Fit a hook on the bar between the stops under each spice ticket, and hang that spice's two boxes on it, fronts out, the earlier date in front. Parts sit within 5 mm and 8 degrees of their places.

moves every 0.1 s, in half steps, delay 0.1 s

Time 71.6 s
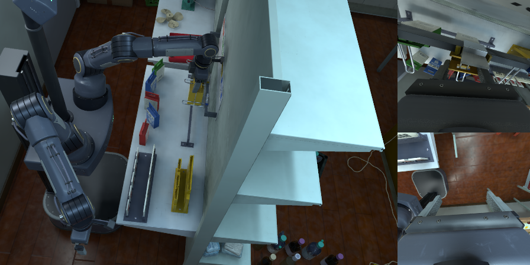C556 R441804339500600500494500400110e401723403 L527795501487599498512500401065e457741493

hold
hold
L497500504500500500515
hold
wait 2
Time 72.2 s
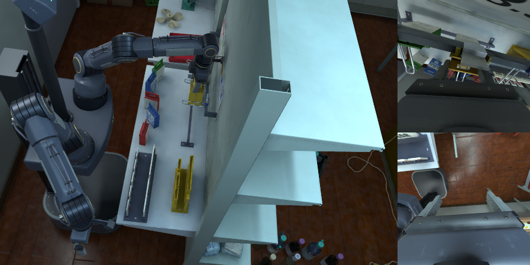C556 R441804339500600500493500400110e401723403 L528795501487599498511500401070e458741493

L498498502
L489492502
L474486505
L451478508500504498500
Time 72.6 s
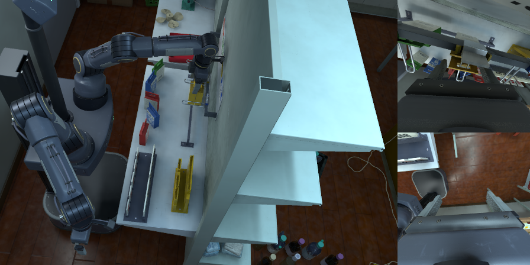C556 R442804339500600500493500400110e401723403 L526794501487599498512500401080e457741493

L432474515500508498500
L417486534501520494500
L413508554500530492500e407452517
L421532576500538492500
